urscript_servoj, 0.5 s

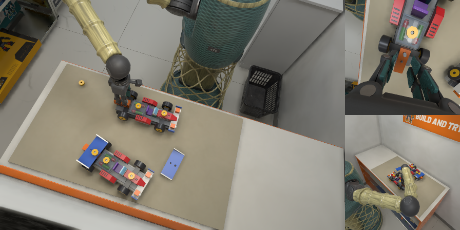R joints 144 64 35 128 -76 -74 141, 560 -342 120, 0 0 -100, 100 1 0, 36. Torso joints 604. Base. Camera 1020 -96 1083, -42 -1 -91, -26 96 11
servoj([2.5063, 1.1204, 0.6147, 2.2315, -1.3292, -1.2998, 2.4583])
rq_move(174)
set_torso([0.604])
set_base([0.000, 0.000, 0.0000])

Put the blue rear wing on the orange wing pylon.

servoj([2.4182, 0.9562, 0.7292, 2.1406, -1.2418, -1.2625, 2.2132])
rq_move(83)
set_base([0.000, 0.000, 0.0002])
